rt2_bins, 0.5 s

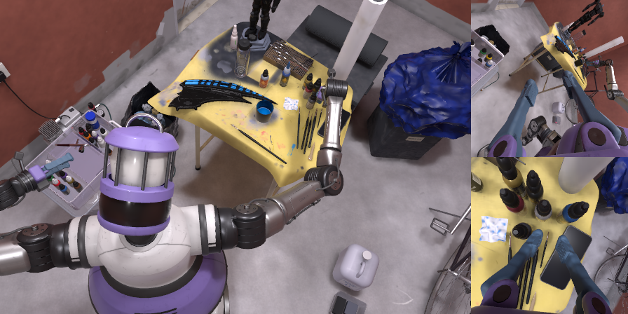R 578 -665 857, 38 -18 -91, -42 -91 0, 25. L 384 282 903, 61 -72 -34, -6 -46 88, 45. Camera -224 -129 2102, 43 -11 -90, -12 -99 7

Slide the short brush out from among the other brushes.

0 130 126 123 128 128 128 214 128 128 128 128 128 128 140
